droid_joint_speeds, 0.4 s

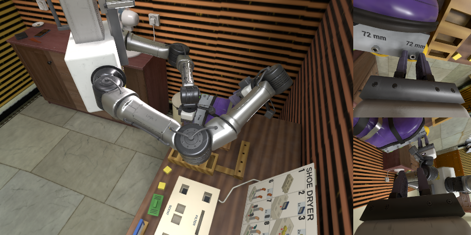R joints 84 56 -67 83 -53 112 93, 498 -336 334, -39 51 -76, -79 -61 0, 24. L joints 76 -17 -91 85 76 -91 -110, 346 -232 124, 0 -1 -100, -52 -85 1, 22. Torso joints 320. Base. Camera 150 -894 878, 14 68 -72, 97 -23 -3

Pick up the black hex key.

[0.00, 0.00, 0.00, 0.00, 0.00, 0.00, 0.00, 0.74, -0.15, 0.26, 0.17, 0.41, -0.15, 0.01, 1.49, 0.77, 0.000, 0.000, 0.000, 0.000]
